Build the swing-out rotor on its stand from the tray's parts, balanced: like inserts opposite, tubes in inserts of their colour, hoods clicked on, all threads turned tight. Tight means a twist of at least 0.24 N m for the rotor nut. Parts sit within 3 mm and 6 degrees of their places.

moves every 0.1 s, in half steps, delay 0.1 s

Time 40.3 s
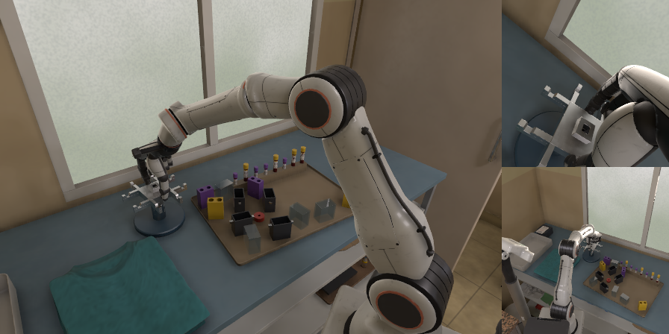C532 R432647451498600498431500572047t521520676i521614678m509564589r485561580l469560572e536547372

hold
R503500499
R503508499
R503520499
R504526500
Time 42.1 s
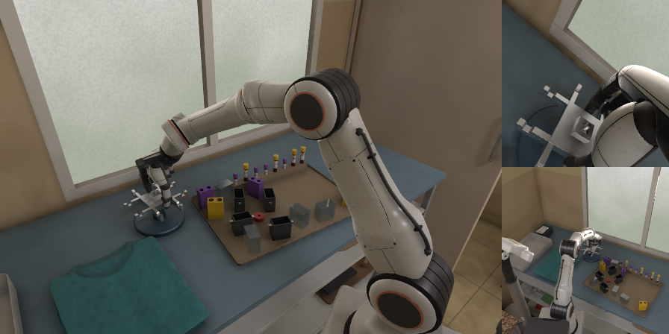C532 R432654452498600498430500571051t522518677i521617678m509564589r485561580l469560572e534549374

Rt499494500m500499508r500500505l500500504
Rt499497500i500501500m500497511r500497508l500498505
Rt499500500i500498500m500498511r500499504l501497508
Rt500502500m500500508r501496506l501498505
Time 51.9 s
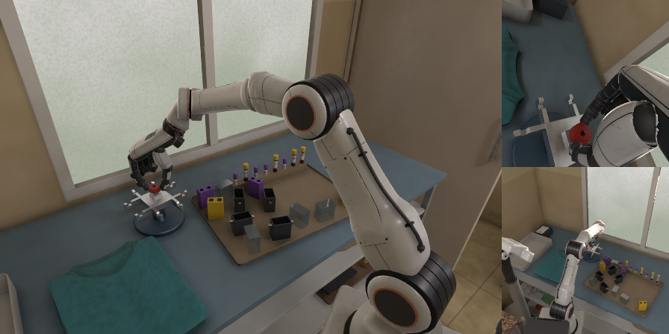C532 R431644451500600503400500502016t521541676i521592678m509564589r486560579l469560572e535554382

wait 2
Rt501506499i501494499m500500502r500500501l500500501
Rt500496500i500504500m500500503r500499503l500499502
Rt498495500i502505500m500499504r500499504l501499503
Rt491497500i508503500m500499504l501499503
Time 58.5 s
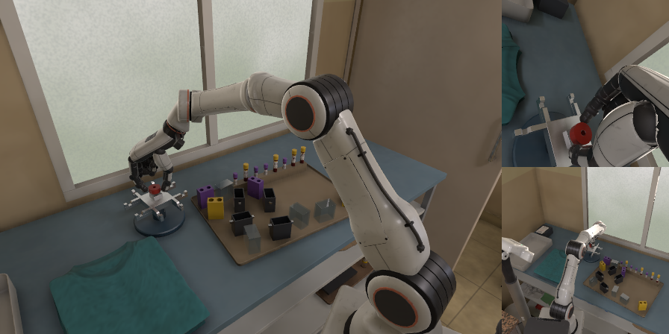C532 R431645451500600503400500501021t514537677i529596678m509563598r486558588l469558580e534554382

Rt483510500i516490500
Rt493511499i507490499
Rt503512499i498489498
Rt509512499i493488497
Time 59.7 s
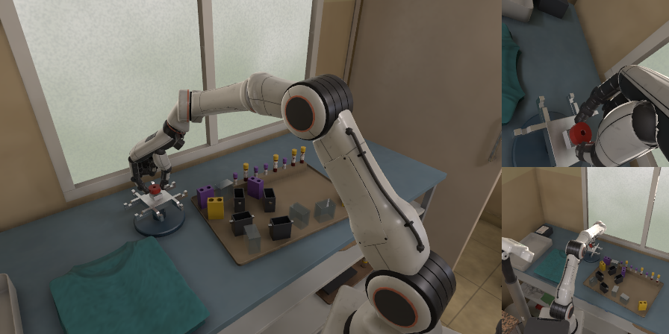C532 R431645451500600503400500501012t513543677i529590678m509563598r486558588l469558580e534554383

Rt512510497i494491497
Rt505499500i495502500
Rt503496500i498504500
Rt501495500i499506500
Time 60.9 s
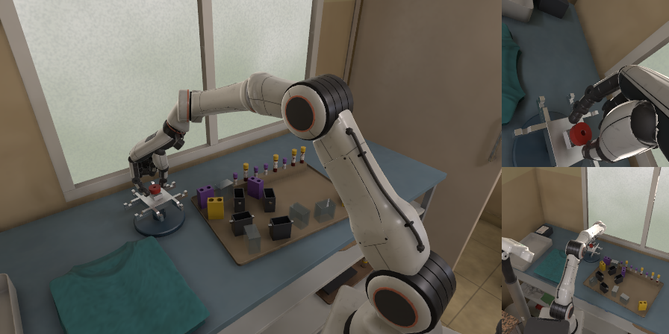C532 R431645451500600503400500501001t501550676i541582678m509563598r486558588l469558580e534554382

Rt509505500i495494498
Rt510504500i495495498
Rt512504499i494495497
Rt513504498i493495497
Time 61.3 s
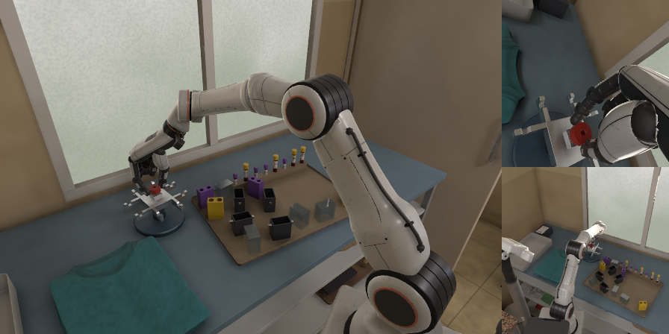C532 R431645451500600503400500501004t504548677i538585678m509563598r486558588l469558580e534554382

Rt514505498i491495497
Rt515506498i491494497
Rt515508498i491493498
Rt514510497i493491497
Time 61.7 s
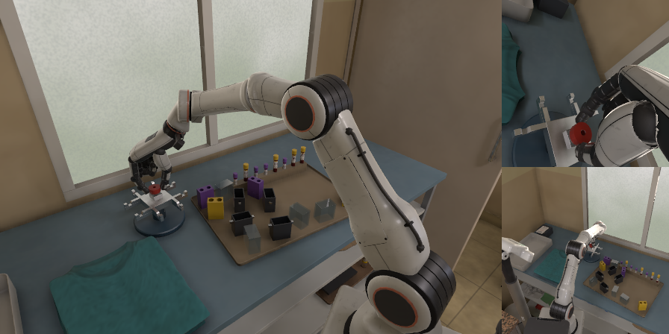C532 R431645451500600503400500501013t514542677i527591678m509563598r486558588l469558580e534554382

hold
Rt505498500i497502500
Rt503496500i499505500
Rt500496500i501505500
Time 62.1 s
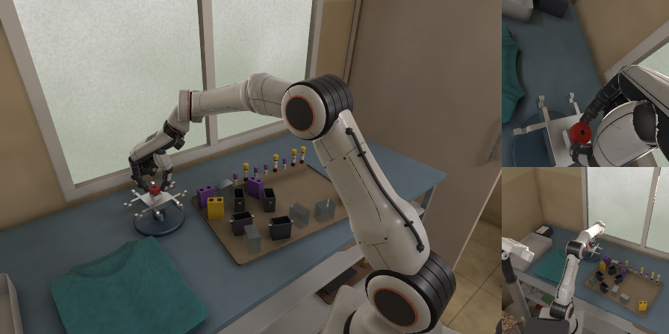C532 R431645451500600503400500501018t521539677i522594678m509563598r486558588l469558580e534554382

Rt492498500i508502500
Rt483503500i515497500
Rt480509500i519491500
Rt485511500i514490500
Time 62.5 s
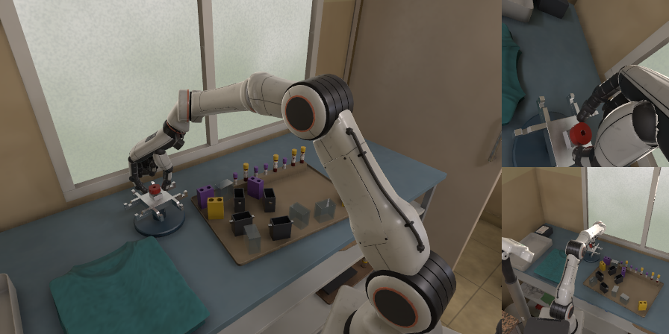C532 R431645451500600503400500501019t509538677i533595679m509563598r486558588l469558580e534554382

Rt495511499i505490499
Rt505512499i497489498
Rt509512499i493488497
Rt510507500i494492498
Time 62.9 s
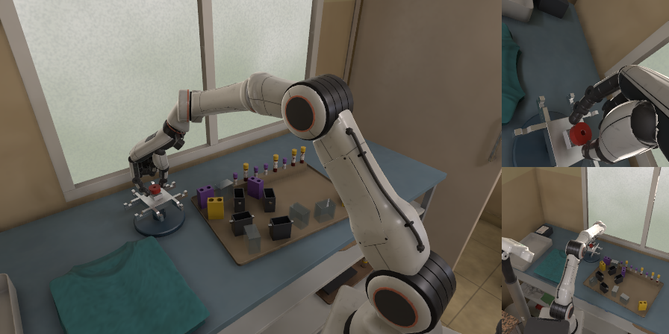C532 R431645451500600503400500502002t501549677i541583678m509563598r486558588l469558580e534554382

Rt510506500i494493498
Rt511505499i494494497
Rt513505499i493494497
Rt514506498i491494497
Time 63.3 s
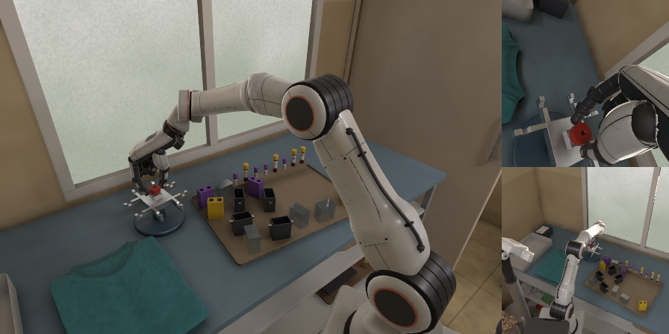C532 R431645451500600503400500501006t503547677i538586678m509563598r486558588l469558580e534554382

Rt515507498i491494497
Rt515508497i491492497
Rt513510497i492491497
Rt511511497
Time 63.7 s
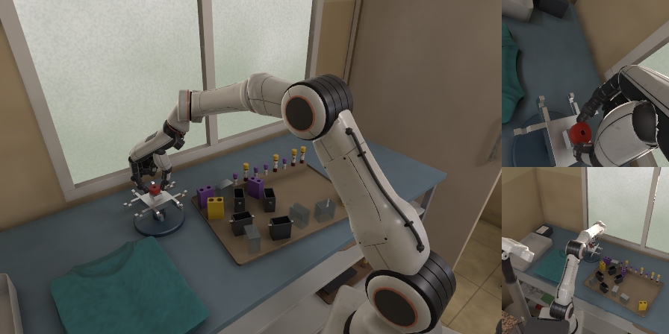C532 R431645451500600503400500501013t516542677i527591679m509563598r486558588l469558580e534554382

Rt504498500i496501500
Rt502495500i499504500
Rt500495500i500505500
Rt495497500i505503500
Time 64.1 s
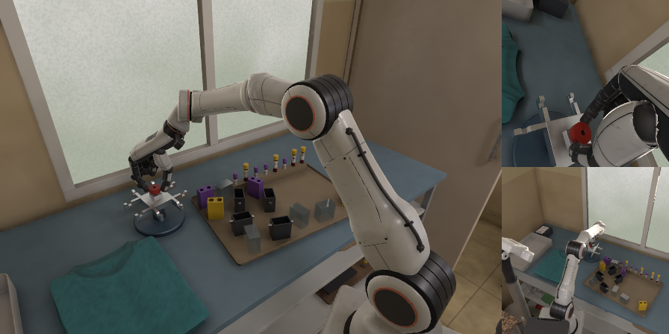C532 R431645451500600503400500501020t521538677i522595678m509563598r486558588l469558580e534554382

Rt487501500i513499500
Rt480507500i518493500
Rt482510500i517491500
Rt491511499i509491499
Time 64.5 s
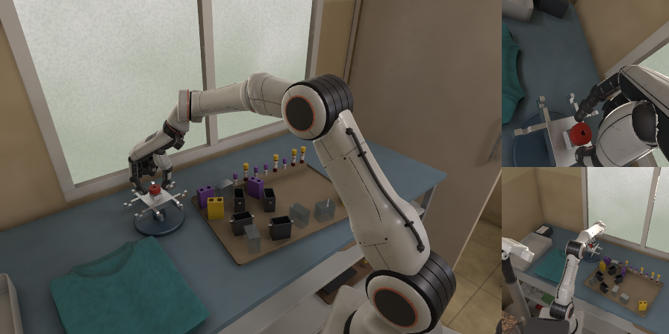C532 R431645451500600503400500501013t502542677i540590679m509563598r486558588l469558580e534554382

Rt502511499i500490498
Rt508512499i494488497
Rt510507500
Rt509506500i495494499
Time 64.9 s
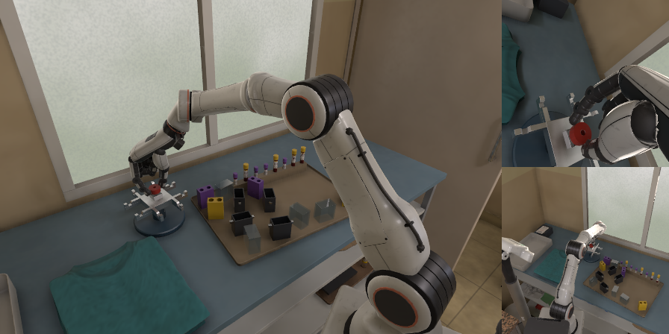C532 R431645451500600503400500502001t502550676i541582677m509563598r486558588l469558580e534554382

Rt510505499i494495498
R501500498t511505499i493495498
Rt512505498i492495497
Rt514506498i492495497
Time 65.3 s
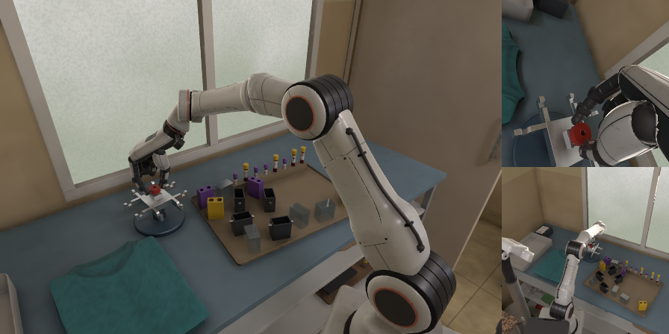C532 R431645451500600503400500501007t506546677i535586678m509563598r486558588l469558580e534554382

Rt514507497i491494497
Rt514508497i492493497
Rt512510497i493492497
Rt507499500i495502500
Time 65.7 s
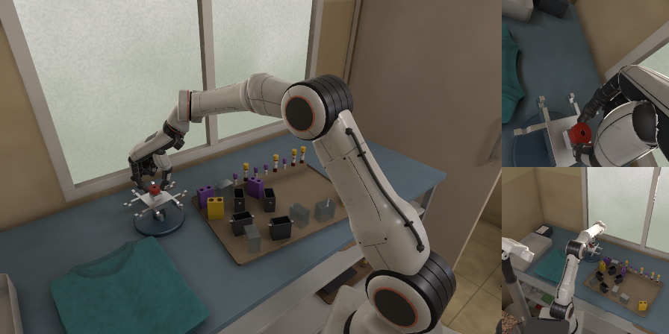C532 R431645451500600503400500501014t516541676i525590678m509563598r486558588l469558580e534554383

Rt504497500i497504500
Rt502495500i499506500
Rt498496500i502504500
Rt490499500i510501500
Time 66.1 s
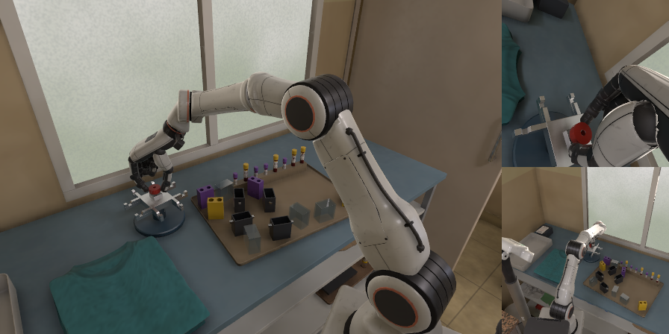C532 R431645451500600503400500501020t521537676i521595678m509563598r486558588l469558580e534554382

Rt482505500i517495500
Rt481510500i519491500
Rt487511500i512490500
Rt498511500i503490500
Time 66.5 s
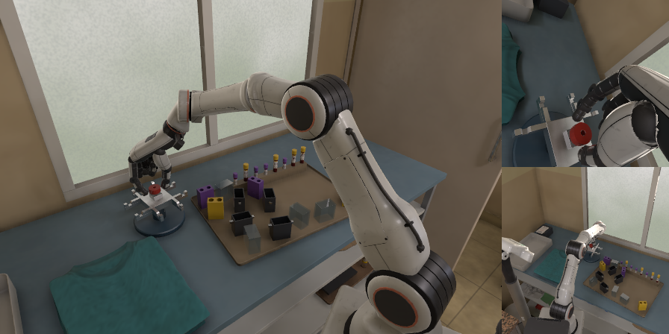C532 R431645451500600503400500501012t501542677i541590678m509563598r486558588l469558580e534554382

Rt506512499i496489498
Rt509511499i493489497
Rt510506500i495493498
Ri495494498
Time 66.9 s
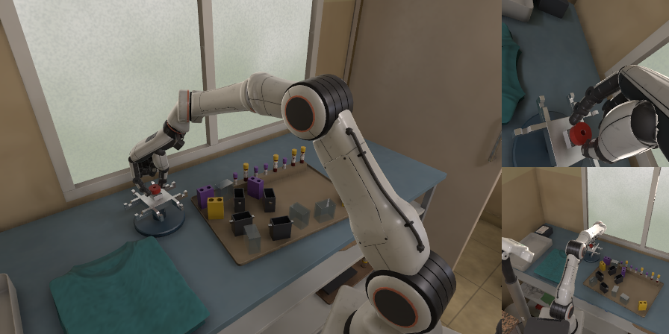C532 R431645451500600503400500502001t502550676i540583678m509563598r486558588l469558580e534554382

Rt511504499i494495497
Rt512504498i492495497
Rt514505498i491495497
Rt515506498i491494497
